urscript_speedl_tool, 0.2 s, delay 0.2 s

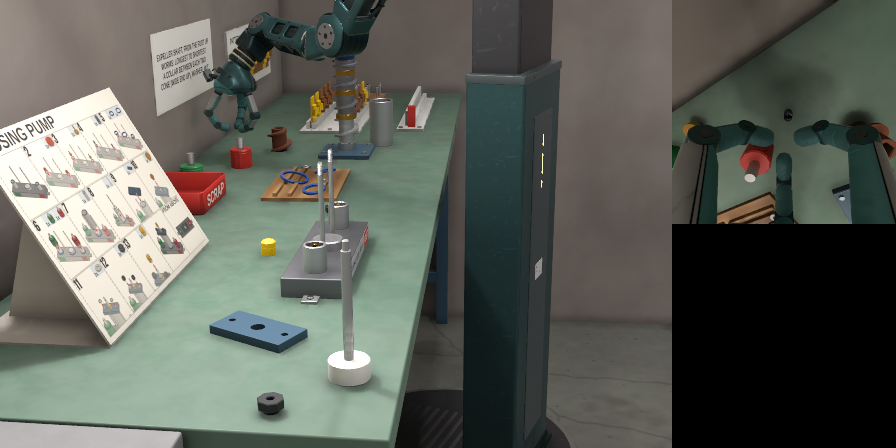R -248 409 2101, -7 100 1, 93 6 36, 26, tips 0 -21 136, 18 11 136, -19 11 137. Base. Camera 477, -1 29 96, 100 3 0

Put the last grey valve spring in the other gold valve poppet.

speedl(in_tool([0.002, 0.001, 0.004, -0.01, -0.03, 0.02]), a=5)
rq_move(210)
set_thumb([0.000, 0.000, 0.000])
set_index([0.000, 0.000, 0.000])
set_middle([0.000, 0.000, 0.000])
set_base([0.000, 0.000, 0.00])
